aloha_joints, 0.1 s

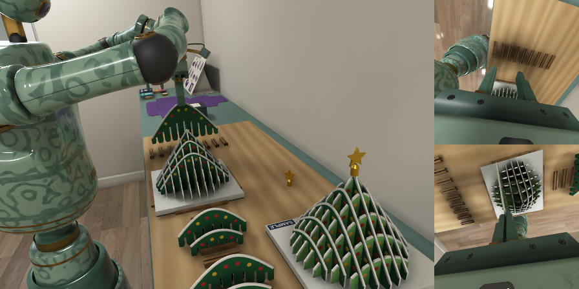R joints 105 12 -81 92 -125 125 37, 440 -5 273, 0 0 -100, 0 -100 0, 2. L joints 112 64 -85 123 151 -127 16, 380 280 277, 0 0 -100, 100 0 0, 40. Torso joints 345. Base. Camera 347 -852 472, 20 90 -38, 97 -25 -8
[1.953, 1.123, -1.490, 2.143, 2.631, -2.215, 0.273, 0.37, 1.834, 0.210, -1.414, 1.601, -2.183, 2.188, 0.643, 0.02, 0.345, 0.000, 0.000, 0.000]

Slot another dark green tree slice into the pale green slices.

[1.952, 1.123, -1.490, 2.143, 2.631, -2.215, 0.273, 0.37, 1.821, 0.213, -1.417, 1.609, -2.189, 2.179, 0.652, 0.00, 0.345, 0.000, 0.000, 0.000]
